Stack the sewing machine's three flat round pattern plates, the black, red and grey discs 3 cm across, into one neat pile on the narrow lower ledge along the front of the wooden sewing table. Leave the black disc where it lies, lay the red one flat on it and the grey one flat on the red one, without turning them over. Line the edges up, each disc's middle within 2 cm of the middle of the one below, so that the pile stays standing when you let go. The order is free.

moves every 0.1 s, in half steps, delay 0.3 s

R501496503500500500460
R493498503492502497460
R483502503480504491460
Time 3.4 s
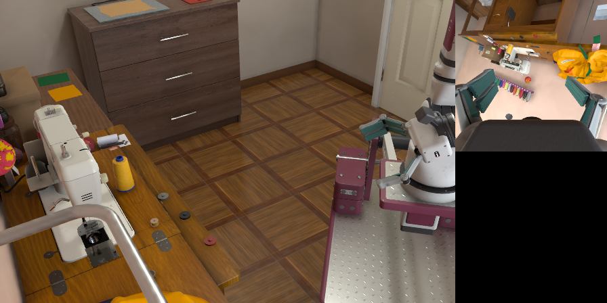C533 R565636444412545513502532405120e628549501

R471506507466508486460
R460510509453514480463
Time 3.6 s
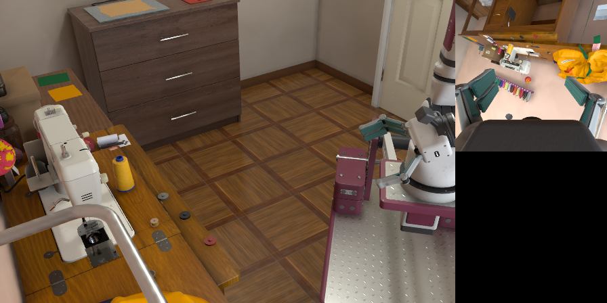C533 R565636444412545513502531405112e628549501

R453514509448518477500
R449514511448522477500
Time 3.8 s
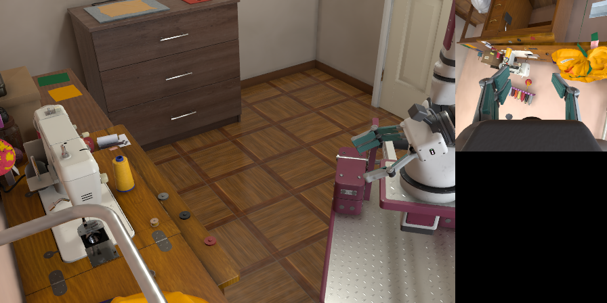C533 R562637444415552509500517402064e629550505

R446516512448526477500
R443518512450528478500
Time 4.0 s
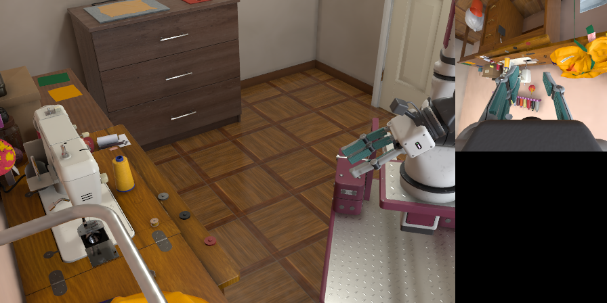C533 R556639445420560504494498400042e630550509

R439522514451532479500
R437524515454536479500
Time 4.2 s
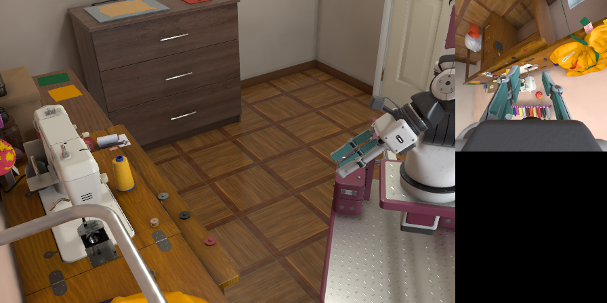C533 R550641446426567499483480404042e630550511

R434524516456538480500
R434526516457538481500
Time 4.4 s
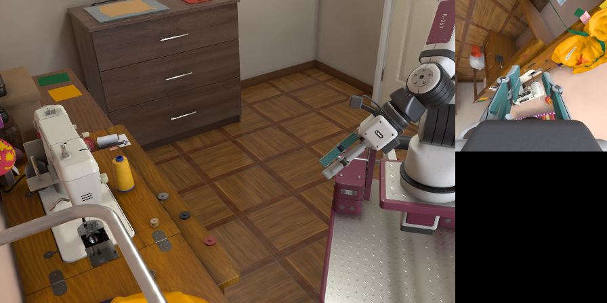C533 R544644447431572495469464412042e629550509

R433528517460540480500
R431530516460544480500
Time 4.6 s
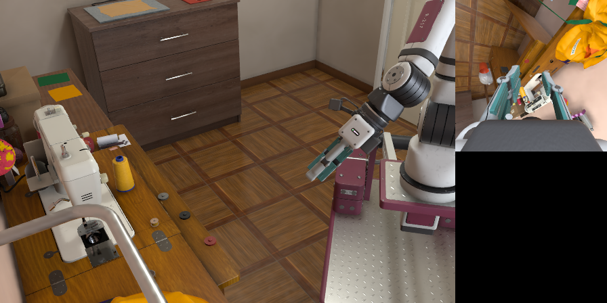C533 R536647449436576492454453425042e626550505

R429530515464546483500
R431530516467544485500
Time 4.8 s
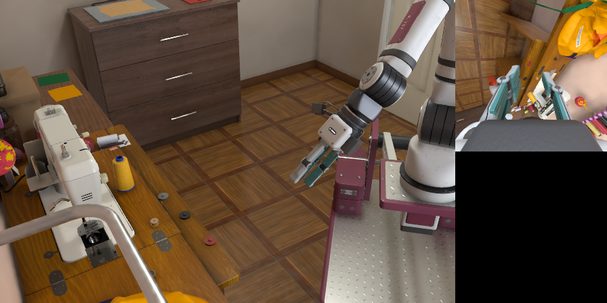C533 R529651450441580489440447441042e622550499

R432532514468544483500
R431534516469546481500e423520467
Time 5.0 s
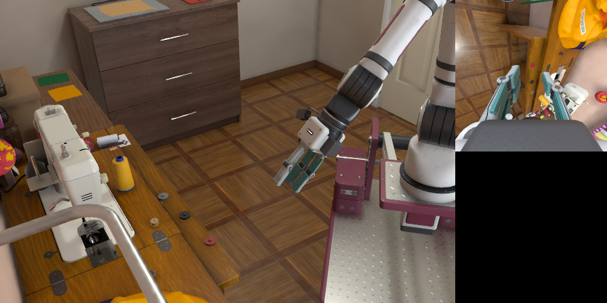C533 R523654452444582488429445456042e620550496

R431538513472550481500e415524476
R431540513474552478500e413530475
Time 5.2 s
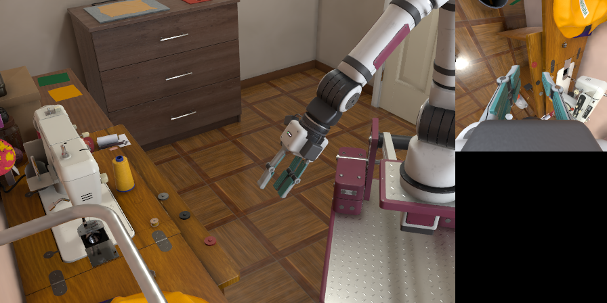C533 R513658454447584487418446480042e610552486

R433542510475552476500e415536469
R436544509479552474500
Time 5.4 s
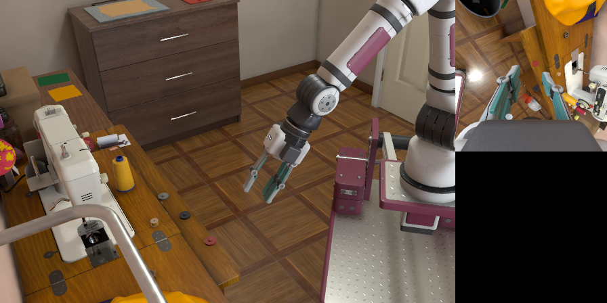C533 R505663455451586487413451502042e601555483

R439544507486552471500
R445544503491550467500
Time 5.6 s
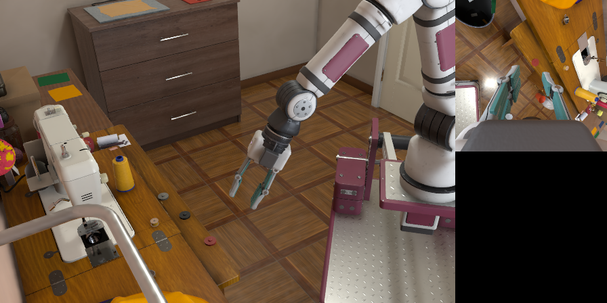C533 R497668456457590488411461524042e591559480

R451542501495546465500
R458540498501540462500
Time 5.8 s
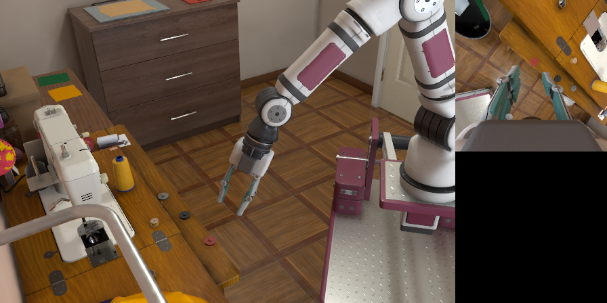C533 R490673457466594491414473544042e582564475

R469534496506532466500
R482524498505520475500
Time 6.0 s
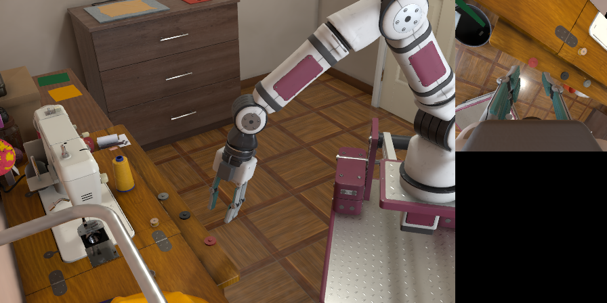C533 R485679457478597494421486559042e572572470

R492512497504510483500
R497502501503504492500
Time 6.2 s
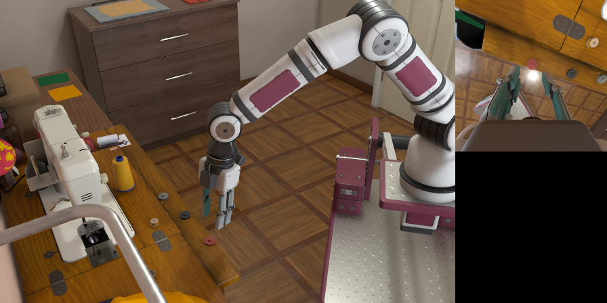C533 R481683456491600498427495569042e564580466

R500498500502502497500
hold
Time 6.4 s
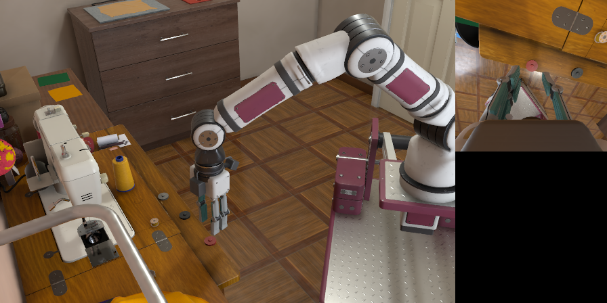C533 R480685456498600499430499572042e560585465

hold
hold
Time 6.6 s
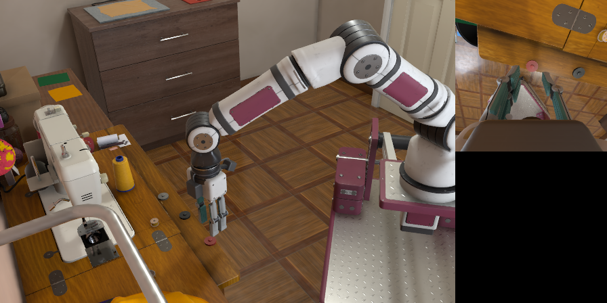C533 R479685456500600500431500572042e559586464

hold
hold
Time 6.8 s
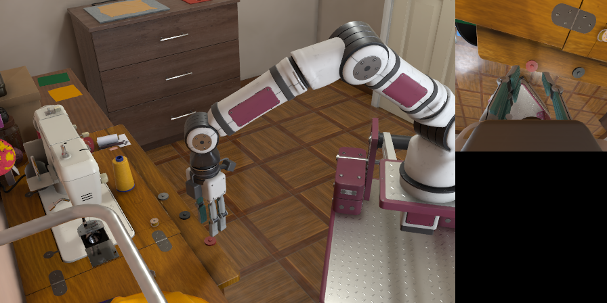C533 R479685456500600501431500572042e559587464

R504494501
R504492501
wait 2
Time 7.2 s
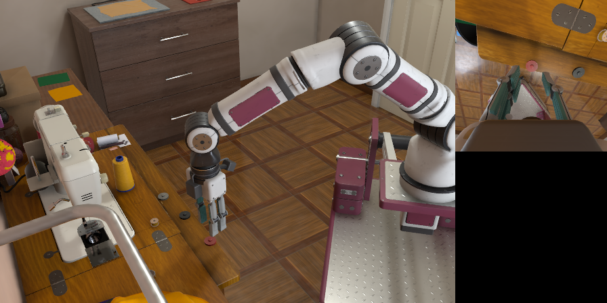C533 R479685456500600501431500572042e559586464

hold
hold
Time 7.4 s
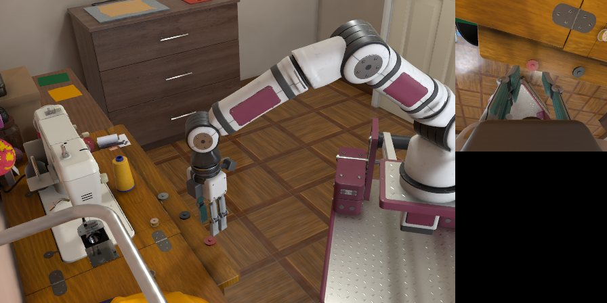C533 R480685456500600501431500572042e559586464

hold
R501512503
R499528504
R501540506
R499540504
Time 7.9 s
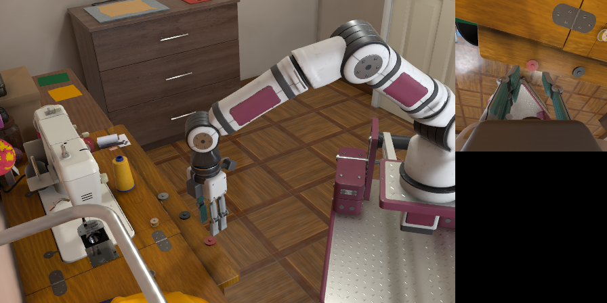C533 R480685456500600501431500572042e559586464

R501534503
R502524501
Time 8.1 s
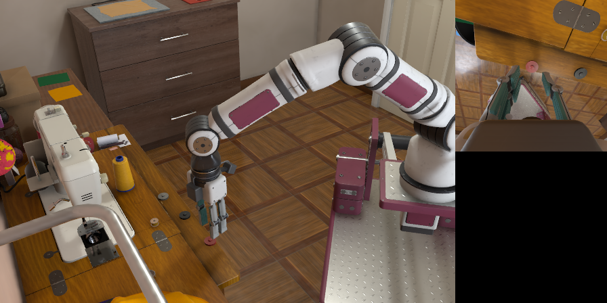C533 R479690456500600501431500572042e557588464

R502512501
R502506501
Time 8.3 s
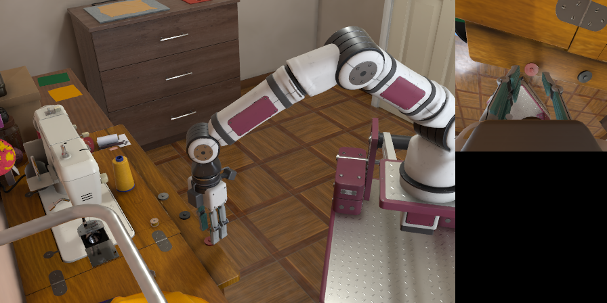C533 R479693457500600501431500572042e557590464

hold
hold
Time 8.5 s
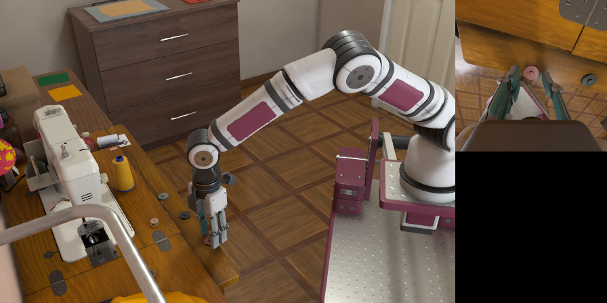C533 R479697457500600501431500572042e555591463

R503498502
R503500502500500500460
